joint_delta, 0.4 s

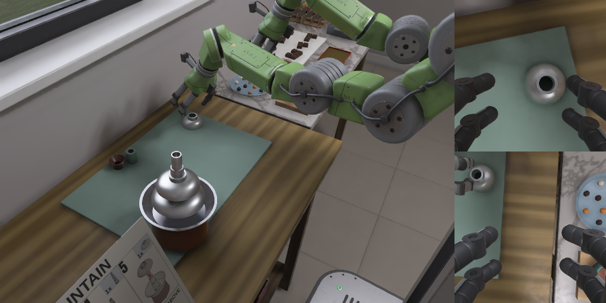R joints -9 -10 86 38 142 114 -128, 603 -119 230, 35 5 -93, 15 -99 0, 60, tips 18 -38 147, 18 38 146, -18 38 146, -18 -38 146. L joints -13 26 41 26 21 -80 116, 723 55 110, 42 -7 -91, -17 -98 0, 67, tips 18 41 147, 18 -41 147, -18 -41 146, -18 41 146. Torso joints 817. Base. Camera 106 842 765, 40 -65 -64, -83 -55 5

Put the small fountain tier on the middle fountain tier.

R500498501501500501500501t500499500i500501500m500501500r500500500 L479579398461468591469501t500500500i500499500m500500500r500500500 B500500500
